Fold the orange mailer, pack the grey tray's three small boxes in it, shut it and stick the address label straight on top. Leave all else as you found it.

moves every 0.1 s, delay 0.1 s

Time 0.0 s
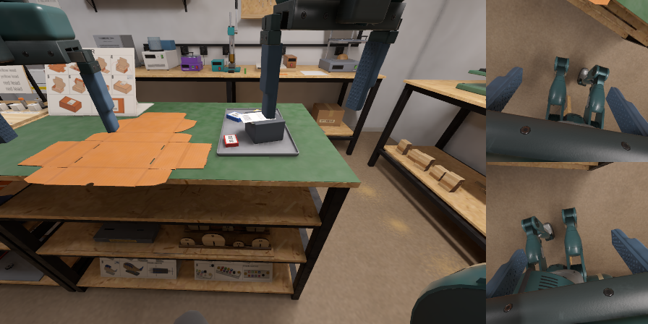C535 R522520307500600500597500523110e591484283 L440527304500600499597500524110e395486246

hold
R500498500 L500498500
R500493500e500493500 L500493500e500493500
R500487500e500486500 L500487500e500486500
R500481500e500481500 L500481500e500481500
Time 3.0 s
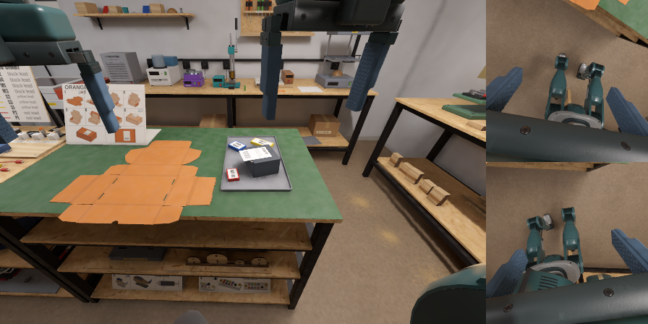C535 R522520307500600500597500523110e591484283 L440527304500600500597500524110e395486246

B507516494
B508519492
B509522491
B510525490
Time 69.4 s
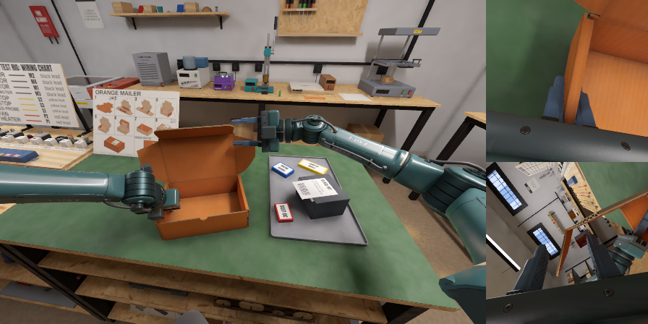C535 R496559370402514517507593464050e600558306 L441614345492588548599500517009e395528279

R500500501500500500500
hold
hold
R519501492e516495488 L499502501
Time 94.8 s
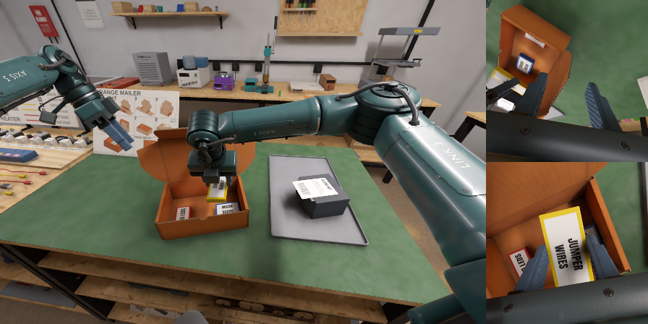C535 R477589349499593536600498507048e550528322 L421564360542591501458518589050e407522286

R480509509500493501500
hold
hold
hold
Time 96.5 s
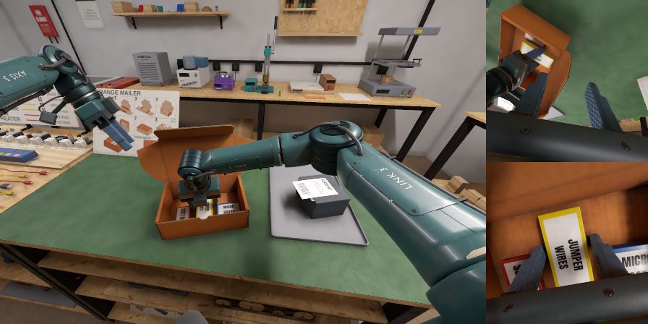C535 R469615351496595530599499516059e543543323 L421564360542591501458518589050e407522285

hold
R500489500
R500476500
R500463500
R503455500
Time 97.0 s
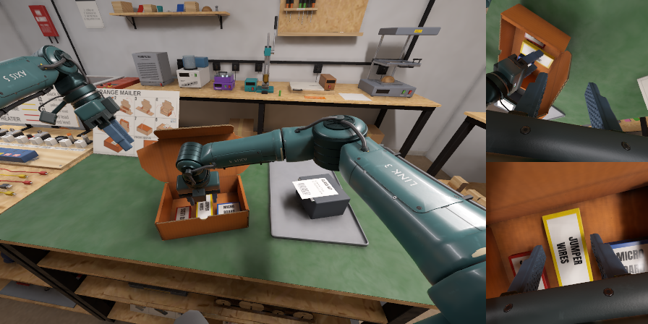C535 R469606351496595530599499516059e544538323 L421564360542591501458518589050e407522285

R516454499498505503500
R532458498496510505500
R550474497495515507500
R562490496494519509500e568495493
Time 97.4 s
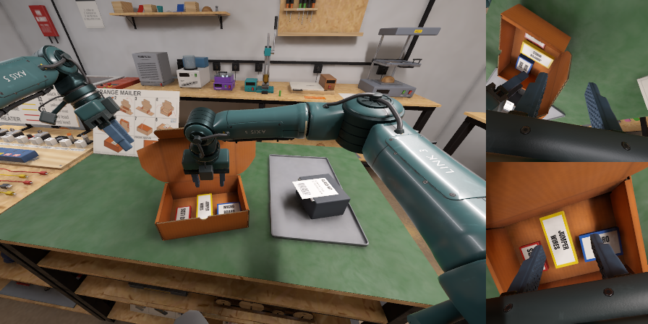C535 R482589351493596527600506503059e559530323 L421564360542591501458518589050e407522286

R569498496493522509500
R570499495492522509500
R568499496491523509500
R563497498489525510491
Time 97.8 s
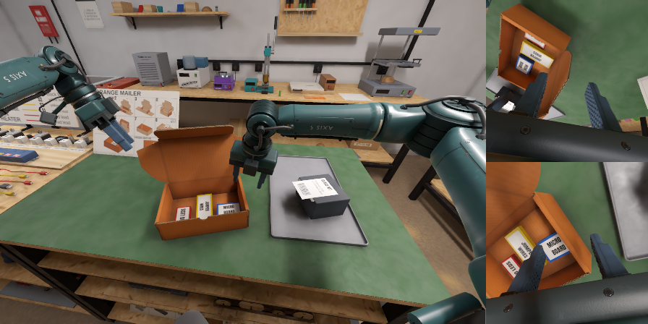C535 R511588348487597519593519470059e590532314 L421564360542591501458518589050e407522285

R544490504486531511500
R523483510483538512500
R503478516480541511500e499494500
R493476519479541510500e488491507
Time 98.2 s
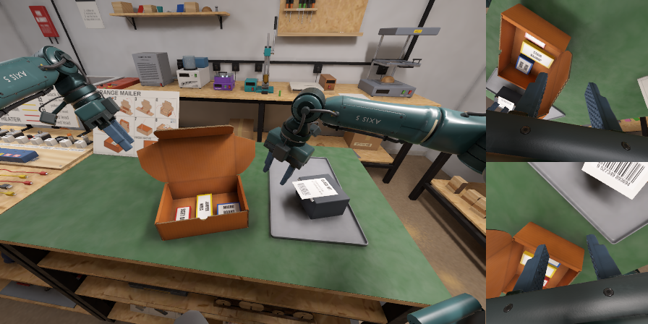C535 R523582352476597506560520423050e599533308 L421564360542591501458518589050e407522285

R489475519478540508500
R488475521478539507500
R486473530479536506500
R484475539481530504500
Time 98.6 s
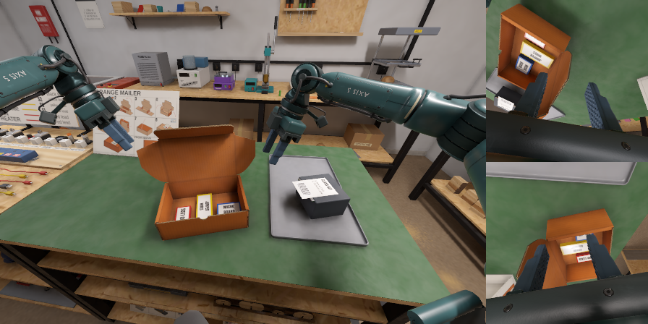C535 R518570362465593492506494400050e590529314 L421564360542591501458518589050e407522286

R484481542488518502500
R487489537
R493495522
R498499508501500500500
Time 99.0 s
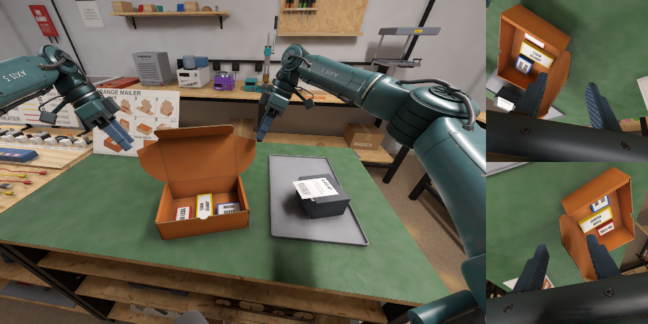C535 R512564377461591488490483402050e572527320 L421564360542591501458518589050e407522285

hold
hold
R507504481502498498517
R513509460503497495500
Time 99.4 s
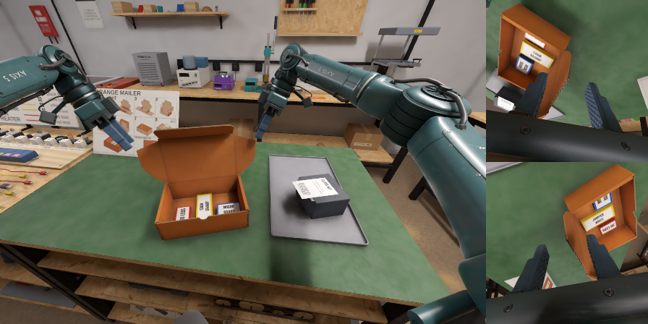C535 R513565376462592488490483402050e572527320 L421564360542591501458518589050e407522285

R510518449505495492500e542498484
R498528447506492489500
R482537452506489486500
R470541459507488484500
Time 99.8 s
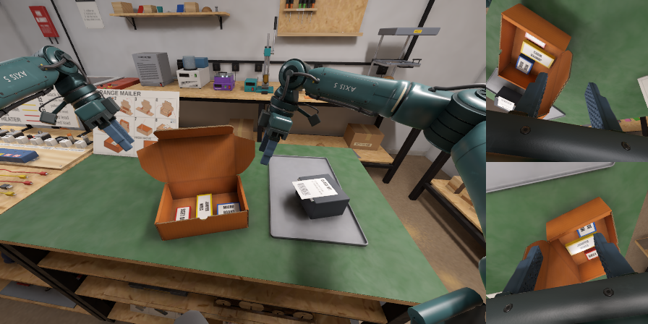C535 R512576353478597494500494400067e587528315 L421564360542591501458518589050e407522286

R457538472506489485500
R449534482505490486500
R455531492503492490500
R467528498502495494500
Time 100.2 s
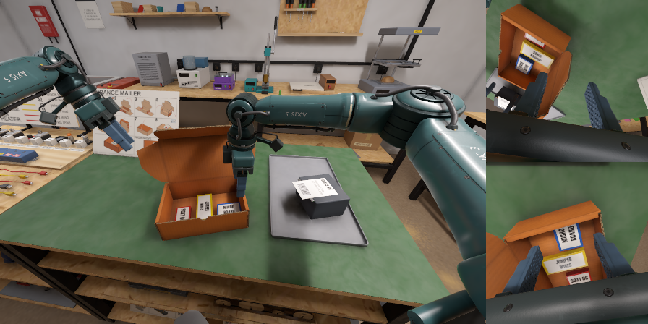C535 R493591344499600499514500401067e565529322 L421564360542591501458518589050e408522285

R483517501501498497500
hold
R500500500
R501500500500500501500
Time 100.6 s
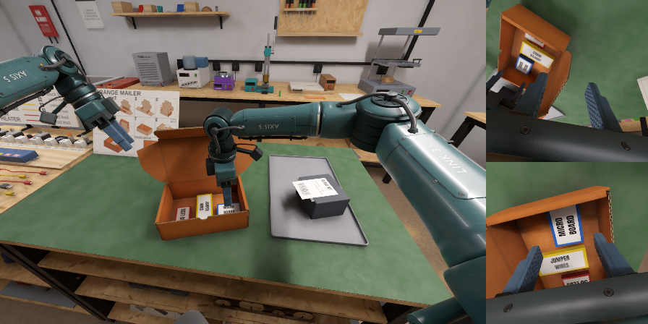C535 R489596344502600500516500401067e559531323 L421564360542591501458518589050e407522286

R500502500
R500513500
R500526500e499509501
R500534501
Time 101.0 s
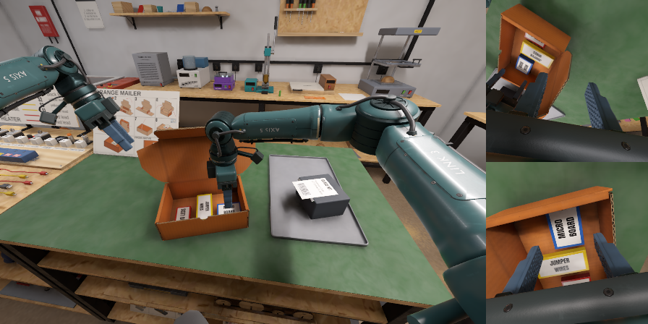C535 R489600344501600500516500401067e559532323 L421564360542591501458518589050e407522286

R500535501
R500529500
R501521500501500500474
R500512500
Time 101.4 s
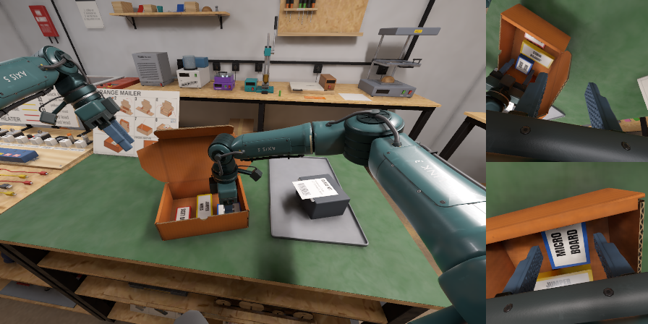C535 R489614344501600501516500401064e558539323 L421564360542591501458518589050e407522285

R500504500
hold
hold
R497499500
R494499500
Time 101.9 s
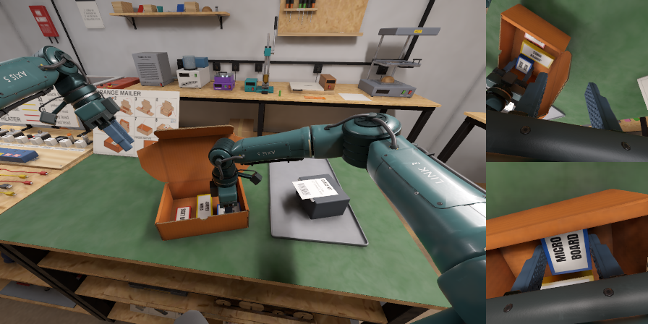C535 R489615345501600501516501401054e558540323 L421564360542591501458518589050e407522285

R493500500
R496501500500500500511
hold
R500500500
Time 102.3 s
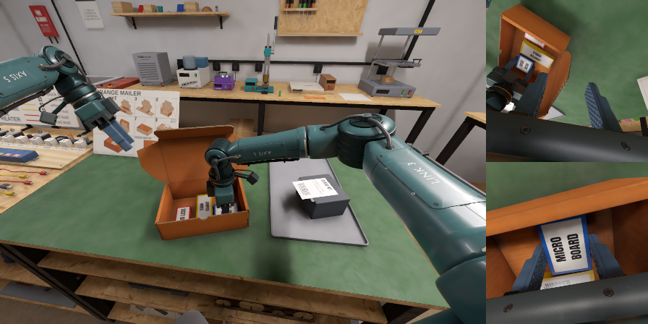C535 R487615345501600501516501401058e556540324 L421564360542591501458518589050e407522285

hold
R499498500
R500489500
R500477500
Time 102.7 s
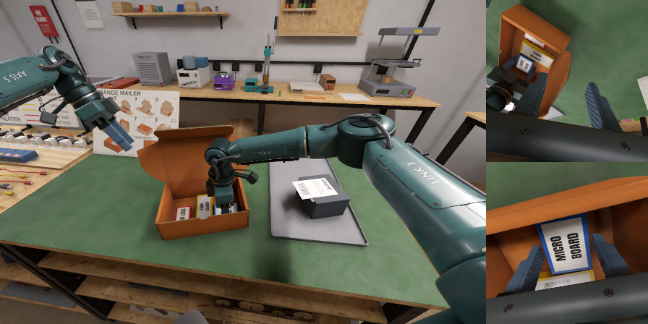C535 R487613344501600501517501401065e556539323 L421564360542591501458518589050e407522285

R501463500
R505454499499500501485
R519452499499502503500
R534452502498504506500
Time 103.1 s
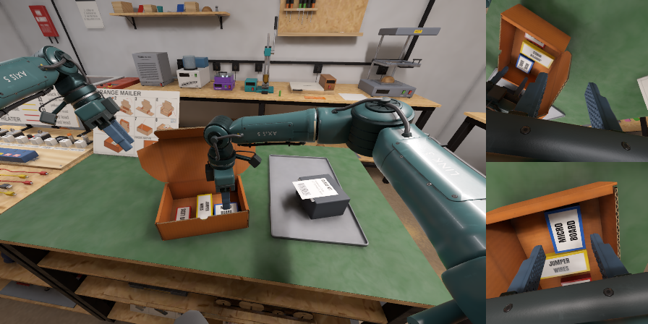C535 R488598344500600500516500401055e558533323 L421564360542591501458518589050e407522285

R548460507496507509500e557486486
R554466514495509512500
R547465525493511515500
R536460537492512516500
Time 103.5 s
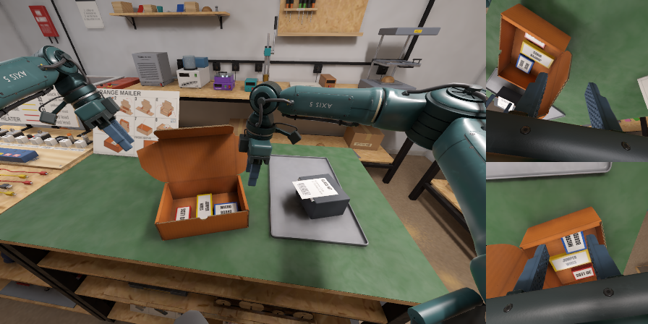C535 R510578350481598495503495400050e585527315 L421564360542591501458518589050e407522286

R519463548492510514500
R505471553493508511500
R493482549495506507500
R488491540498504504500
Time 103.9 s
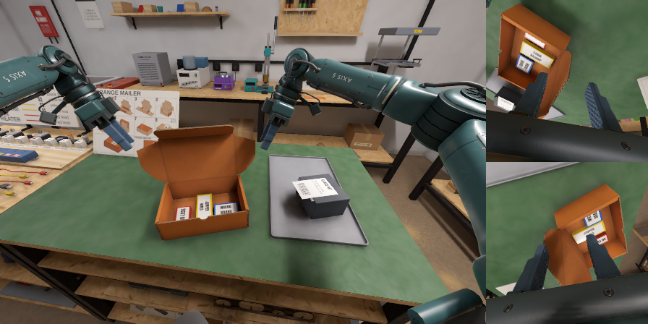C535 R515565371463592489492485402050e579527318 L421564360542591501458518589050e407522285

R491497523500502502500
R496500508
hold
hold
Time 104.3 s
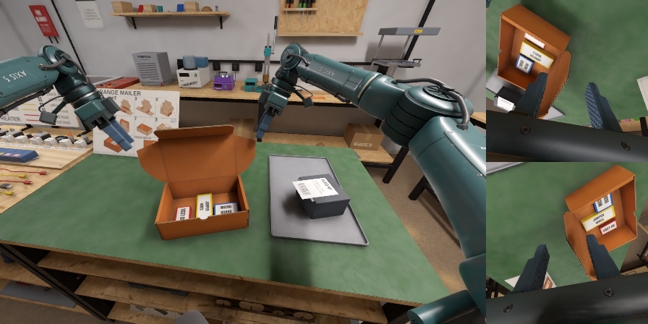C535 R513564377461592489490484402050e573527320 L421564360542591501458518589050e407522285

hold
hold
R496509499 L504509500
R492518497 L508518501
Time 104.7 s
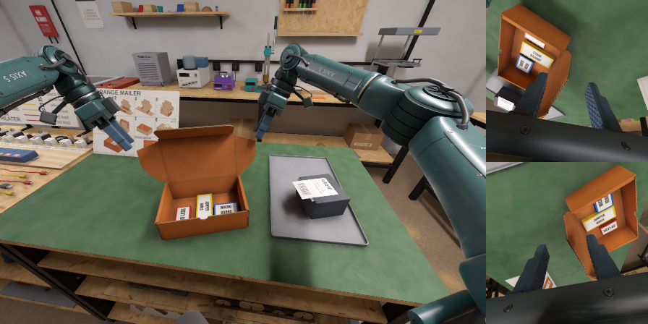C535 R512566377462592489490485402050e573528320 L422566360542591501458518589050e407523285

R490524497 L509524501501500500500
R490525497 L510524501
R491521497 L509520500
R493516498500500500460 L507515501501500501460e498501499
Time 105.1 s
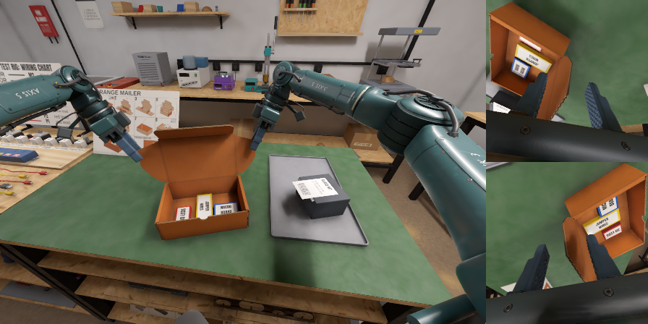C535 R508576375462592489490484402050e573532321 L426575360542591502458517589050e404526284

R497508499500500500460 L504508501501500501460e499498498
R499503499500500500460 L501502500500500500460
R500500500500500500460 L500500500500500499463
L500500500
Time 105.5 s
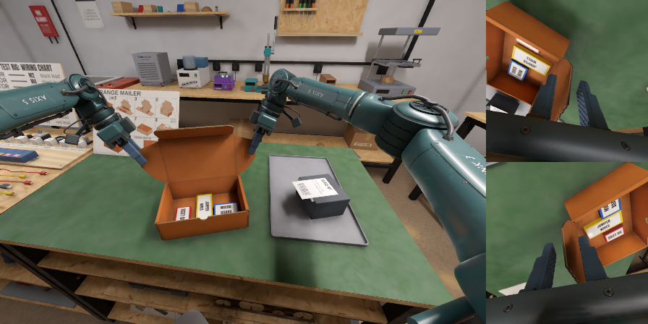C535 R507578375462592489490484402022e572533321 L427578361542591503458517589019e403526284

L500499500500500500500
hold
hold
R501501500 L499501499
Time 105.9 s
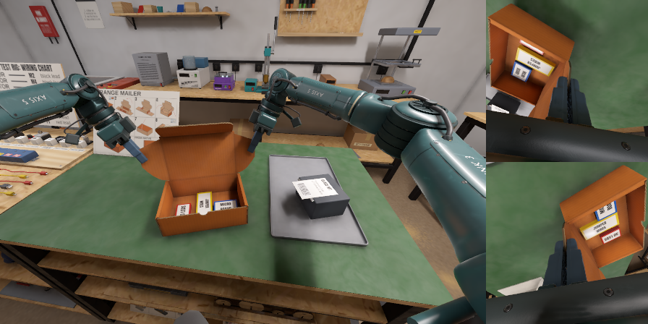C535 R507578375462592489491484402002e572533321 L427577361542591503459517589002e403525284

R502500494501501500500 L500500494501500501500
R502500488502503500500e519496494 L503499488502497502500
R500499484503514499500e525488491 L505499485502486503500
R497499483504526497500e527485488 L508498484503474504500
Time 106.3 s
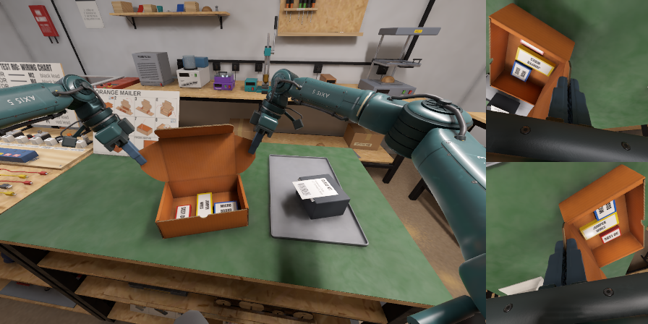C535 R507577371461592495482488402002e579531318 L428577356540591509451513586002e396521278

R496499482505532497500e523483488 L510498484503468505500
R494500482505535498500 L513499486504466504500e496462476
R492501482506537498500 L514500486505464504500
R490501483506536499500 L515500487505464503500
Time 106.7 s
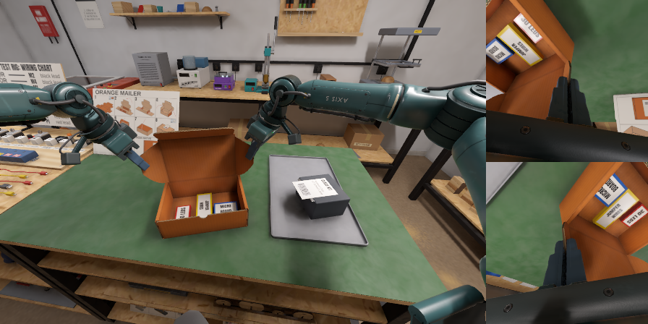C535 R504577363469592523436497424002e587523314 L433577350523592532414504551002e392506266

R490502486506532500500 L515501490505467502500
R490503488506530501500 L514502493506470501500
R491504489506529501500 L513502494506471500500e542467501
R491504489506527502500 L512503494507473500500e536479503
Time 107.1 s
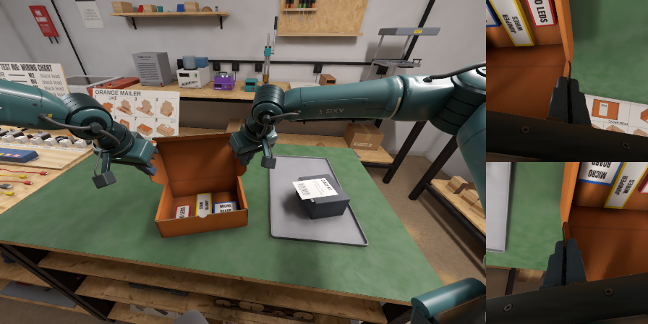C535 R500578358483588543408502460002e581517314 L439578346503589546400499507002e407489265

R491505490507525503500 L511504495508474499500e528488505
R491507491509525504500 L511505494510475499500e524494507
R495509491513519505500 L509507492514481500500e514499507
R499511489517511505500 L506510490517488501500e498509509
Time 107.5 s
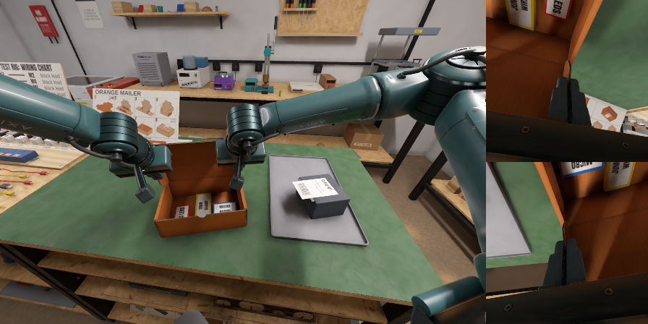C535 R496580354494580560400498492002e572515317 L444580343486580558403501474002e417486267

R502513489519505504500 L502512490518495502500e482521513
R503514491519501502500 L500514491518499503500e474531516
R504515492520498501500 L499514492518502504500e473539517
R506515493519496500500 L499513492517504505500e475542516
